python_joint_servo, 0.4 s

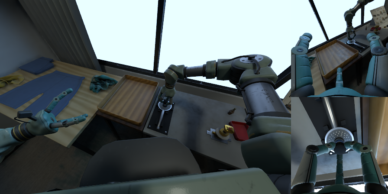R joints 95 33 -116 93 -109 79 -162, 523 -189 72, 0 0 -100, 95 32 0, 27, tips 0 -20 146, 19 11 146, -19 12 146. L joints -25 51 30 133 -72 53 -141, 360 253 273, 54 -84 -7, -80 -54 28, 142, tips 0 82 147, 71 -41 147, -71 -41 147. Torso joints 362. Base. Camera 103 -6 614, 66 -6 -75, -9 -100 0
right.servo_j([1.651, 0.577, -2.019, 1.624, -1.908, 1.374, -2.831])
right.gripper.move(0.027)
right.move_thumb(0.000, -0.020, 0.146)
right.move_index(0.019, 0.011, 0.146)
right.move_middle(-0.019, 0.012, 0.146)
left.servo_j([-0.432, 0.892, 0.526, 2.323, -1.257, 0.928, -2.456])
left.gripper.move(0.142)
left.move_thumb(0.000, 0.082, 0.147)
left.move_index(0.071, -0.041, 0.147)
left.move_middle(-0.071, -0.041, 0.147)
torso.move(0.362)
base.move(0.000, 0.000, 0.000)

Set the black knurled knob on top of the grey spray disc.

right.servo_j([1.650, 0.581, -2.020, 1.625, -1.909, 1.372, -2.833])
right.gripper.move(0.013)
right.move_thumb(0.000, -0.004, 0.137)
right.move_index(-0.004, -0.002, 0.132)
right.move_middle(0.004, -0.002, 0.132)
